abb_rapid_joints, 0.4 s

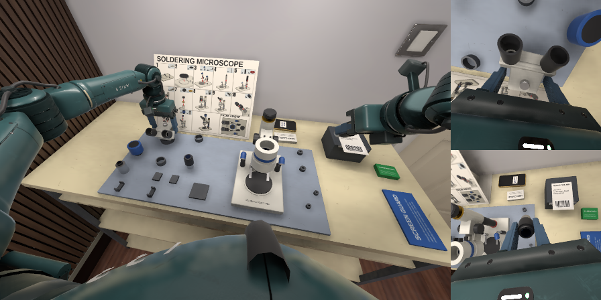R joints 92 65 -82 128 -116 73 -124, 482 -226 1076, 63 10 -77, 16 -99 0, 30. L joints 84 39 -93 56 -90 82 16, 593 340 914, 0 0 -100, 1 100 0, 76. Torso joints 414. Base. Head 10 46. Camera 109 14 1343, 69 12 -72, 17 -99 0
T_ROB_R: MoveAbsJ [92.0,65.4,-82.5,127.7,-116.1,73.2,-123.8], vmax, fine, tool0;
T_ROB_R: g_MoveTo 29.8;
T_ROB_L: MoveAbsJ [84.1,38.8,-92.5,55.6,-90.3,82.3,16.2], vmax, fine, tool0;
T_ROB_L: g_MoveTo 75.9;
Set_torso [414.1];
Set_base [0.0,0.0,0.0];
Set_head [9.9,45.9];

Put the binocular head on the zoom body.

T_ROB_R: g_MoveTo 0.0;
T_ROB_L: MoveAbsJ [83.4,37.3,-92.5,53.0,-90.3,81.6,15.1], vmax, fine, tool0;
Set_head [9.8,45.9];
